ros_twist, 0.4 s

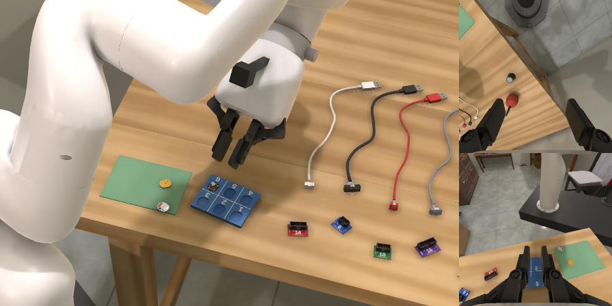R 405 -269 121, -79 -31 -52, -37 93 0, 18. L 462 90 214, 0 0 -100, 0 100 0, 89. Camera -52 -792 925, 42 49 -76, 78 -63 3

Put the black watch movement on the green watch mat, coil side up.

right_twist: {linear: {x: 0.017, y: 0.070, z: -0.149}, angular: {x: -0.08, y: 0.18, z: 0.08}}
right_gripper: {position: 0.018}
left_twist: {linear: {x: 0.001, y: 0.002, z: 0.000}, angular: {x: 0.00, y: 0.00, z: 0.00}}
left_gripper: {position: 0.089}
